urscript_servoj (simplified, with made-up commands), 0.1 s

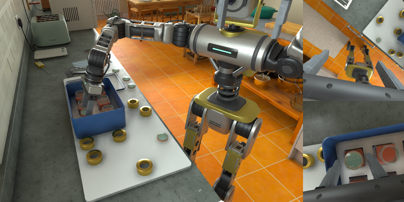R joints 98 62 -102 101 -106 75 -115, 510 -335 108, 32 -13 -94, -38 -92 -1, 59. L joints 163 21 -132 73 -28 108 -144, 369 163 480, 0 0 -100, 0 -100 0, 110. Torso joints 472. Base. Camera 878 343 615, -62 -56 -54, -67 74 -1
right: servoj([1.7087, 1.0740, -1.7853, 1.7688, -1.8447, 1.3017, -2.0034])
right: rq_move(118)
left: servoj([2.8416, 0.3593, -2.3081, 1.2710, -0.4865, 1.8869, -2.5118])
left: rq_move(0)
set_torso([0.472])
set_base([0.000, 0.000, 0.0000])

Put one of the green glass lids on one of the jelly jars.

right: servoj([1.7082, 1.0743, -1.7859, 1.7719, -1.8502, 1.3011, -1.9998])
right: rq_move(95)
